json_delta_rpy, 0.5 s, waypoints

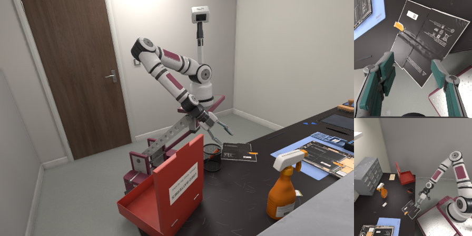R 442 -270 927, 67 17 -73, -53 -58 -62, 60. Camera 681 -1132 1413, -47 80 -38, 88 48 -8

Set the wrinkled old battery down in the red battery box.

{"arm": {"position": {"x": -54.5, "y": -3.6, "z": -27.5}, "rotation": {"roll": 26.9, "pitch": -16.2, "yaw": -17.6}}}
